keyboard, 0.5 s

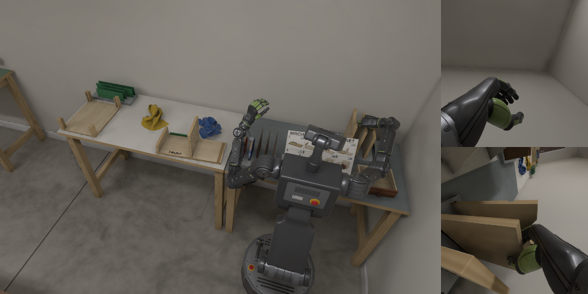R 949 1298 1478, 21 70 68, -96 0 30, 12, tips 15 33 124, 24 60 125, 6 60 125, -10 40 61, -21 40 55. L 277 1072 1379, 85 -26 45, 22 97 13, 28, tips 15 -25 124, 22 -69 125, 4 -69 125, -13 -69 122, -28 -71 110. Base. Camera 1528, 1 71 70, 100 -1 0

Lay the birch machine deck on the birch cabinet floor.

R> r20 x12 ring 0 1 -4 little -1 1 -2 L> d1 x1
